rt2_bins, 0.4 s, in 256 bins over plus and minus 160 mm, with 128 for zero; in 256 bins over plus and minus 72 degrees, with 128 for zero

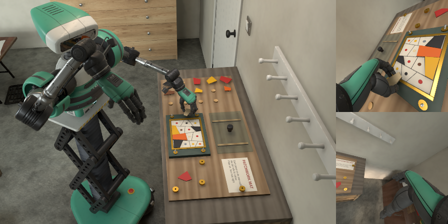R 508 -305 639, 0 0 -100, 100 0 0, 96, tips 15 -12 123, 21 106 124, 4 106 125, -13 107 122, -28 104 102. L 402 343 83, -2 1 -100, -100 8 2, 28, tips 15 -25 125, 24 -68 125, 7 -69 125, -10 -40 64, -21 -39 57. Base. Camera 1012 -924 1319, -38 65 -66, 88 47 -4

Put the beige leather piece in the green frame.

0 128 128 128 128 128 128 0 128 128 128 128 128 128 128 128 128 128 128 128 128 128 128 169 57 126 128 127 157 219 129 128 128 128 127 129 128 128 128 128 128 128 128 128 128 128 128 128
